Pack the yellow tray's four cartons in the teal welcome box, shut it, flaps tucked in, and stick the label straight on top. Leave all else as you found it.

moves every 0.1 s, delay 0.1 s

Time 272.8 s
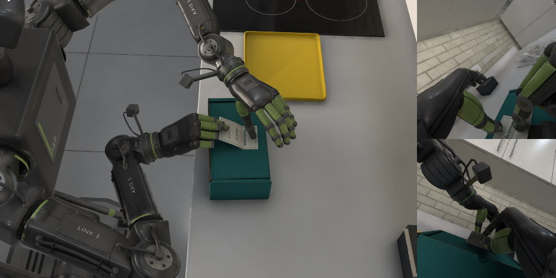C554 R511728422589539522542409491000t515540624i517554625m507545565r490543558l478541553e476725340 L533724414537576446457565562096t515507623i521394624m504394625r487393622l472396603e472681519

Rt500487500i499512501m500500502r500500502l500500502
Rt500485500r500498504l501498503
Rt500486499i499508500m500498505r500500503l500499502
Rt500491499m500499504r500500502l500500502
Ri499502500r500500502l500500502 Lt501501500
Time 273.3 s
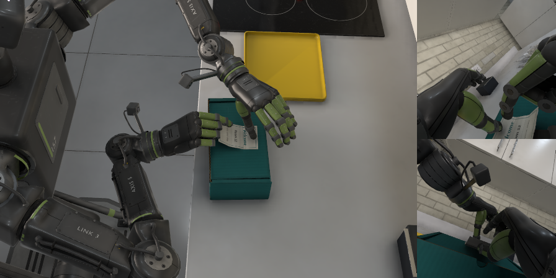C554 R511728422590539522542409491017t515523624i516566625m507544569r490542562l478540556e476725340 L533724414537576446457565562096t515507623i521394624m504394625r487393622l472396603e472681519

Rt500499500m500500502
R499499499t501501500m500500502r500500502l501500502
Rt501503501m500500502r500500502
Rt501504501m500500502l501500501
Rt501504501m499500502r500499501l500499501
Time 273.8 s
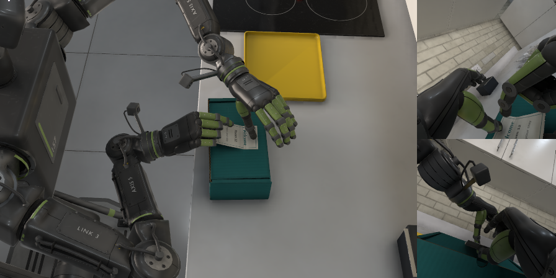C554 R511728422590539522542409491019t515522624i515568625m507544572r490542565l479540559e476725340 L533724414537576446457565562096t515506623i521394624m504394625r487393622l472396603e472681519

hold
Rt500502500m500500501r500499501 Lt501502500
Rt500502500
Rl501500500 L499502499
R496499499 L499503499t502502499
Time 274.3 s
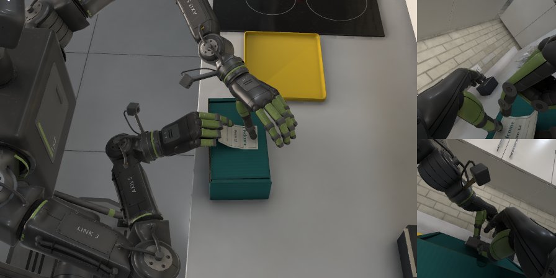C554 R511728422590539522542409491014t515526624i515568625m506543574r490540566l478539559e476725340 L533724414537576446457565562096t515506624i521394624m504394625r487393622l472396603e472681519

R485498499e497511502 Lt502501499
R475498499e494521504 Lt501501500
R469496499e491528506
R469498499500500501500t500502500i500495500e489531507 Lt498503500
R474506499499502505500t500501500e488533511 Lt498503499
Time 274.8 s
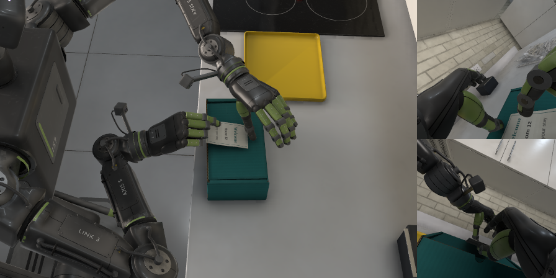C554 R500727422589539522542410491014t515527625i515568625m507543574r490540566l479539559e472736342 L533725414537576446457565562095t518505624i521394624m504394625r487393622l472396603e472681519

R480514500497504508500t500503499i500498499e486533514 Lt498503499
R486521500496505512500t501507498i501496498m500500499r500500499l500500499e482535514 Lt498502499
R492524500496505514500t501511497i501492497m500500497r500500497l500500497e479536513
R494524500496504513500t501512497i502490497l501500497e479532512 Lt497502500
R495519500497504511500i501492498m500500497r500500497e483523510
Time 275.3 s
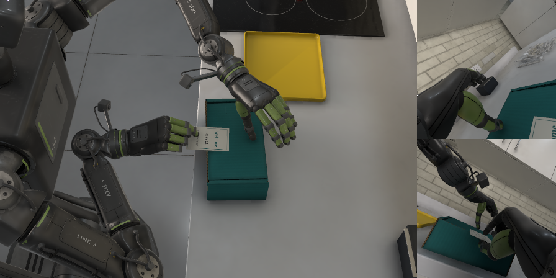C554 R492738422581557513558419493000t516536622i516559623m507543572r490540564l479539557e463755349 L533725414537576446457565562095t518505624i521394624m504394625r487393622l472396603e472681519

R497511500498502506500t500502500i500497500m500500497r500500497l501501498e490512506
Rt500503499i500497500m500500497l500500498
R500500499500500500500t500504499i500496499m500500497r500500497l500500498 Lt497503499
Rt500503499m500500497l500500498 Lt496504498
Rt500500501i500500501m500500497r500501497l500501498
